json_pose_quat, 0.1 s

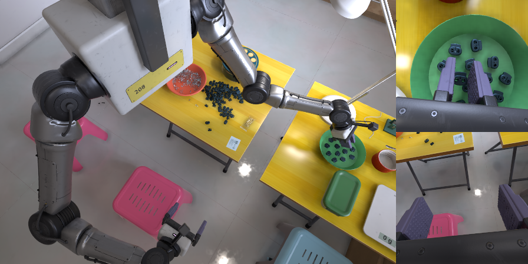R 418 -197 738, -22 85 -47, 97 25 0, 94. L 654 491 608, 66 6 -74, 9 -100 0, 21. Base. Camera 495 -209 1525, -31 28 -91, 69 72 -2
{"right": {"position": [0.418, -0.197, 0.738], "rotation": [0.408, -0.524, -0.678, -0.314], "gripper": 0.094}, "left": {"position": [0.654, 0.491, 0.608], "rotation": [0.016, -0.933, -0.041, -0.357], "gripper": 0.021}, "base": [0.000, 0.000, 0.000]}

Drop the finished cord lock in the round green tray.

{"left": {"position": [0.656, 0.491, 0.598], "gripper": 0.000}}
